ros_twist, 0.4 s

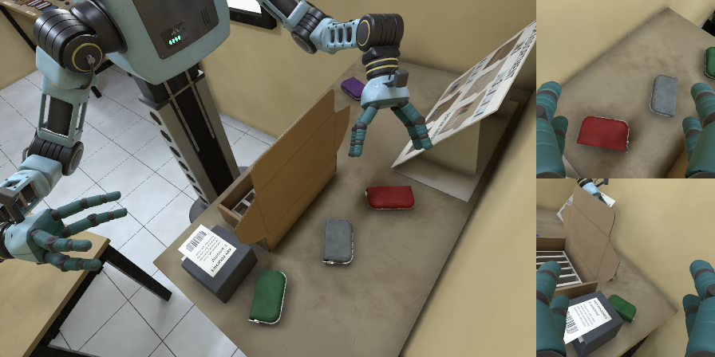R 364 -431 279, 66 74 -13, 73 -58 36, 112, tips 19 -66 131, 19 66 131, -19 66 131, -19 -66 131. L 633 27 206, 48 -56 -67, -72 -69 6, 112, tips 19 66 131, 19 -66 131, -19 -66 131, -19 66 131. Base. Camera 770 -396 659, -49 39 -78, 75 64 -16

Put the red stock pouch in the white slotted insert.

right_twist: {linear: {x: 0.000, y: 0.000, z: 0.000}, angular: {x: 0.00, y: 0.00, z: 0.00}}
right_gripper: {position: 0.112}
right_thumb: {thumb_x: 0.000, thumb_y: 0.000, thumb_z: 0.000}
right_index: {index_x: 0.000, index_y: 0.000, index_z: 0.000}
right_middle: {middle_x: 0.000, middle_y: 0.000, middle_z: 0.000}
right_ring: {ring_x: 0.000, ring_y: 0.000, ring_z: 0.000}
left_twist: {linear: {x: 0.042, y: 0.038, z: -0.212}, angular: {x: 0.31, y: 0.14, z: -0.22}}
left_gripper: {position: 0.112}
left_thumb: {thumb_x: 0.000, thumb_y: 0.000, thumb_z: 0.000}
left_index: {index_x: 0.000, index_y: 0.000, index_z: 0.000}
left_middle: {middle_x: 0.000, middle_y: 0.000, middle_z: 0.000}
left_ring: {ring_x: 0.000, ring_y: 0.000, ring_z: 0.000}
cmd_vel: {linear: {x: 0.000, y: 0.000}, angular: {z: 0.000}}
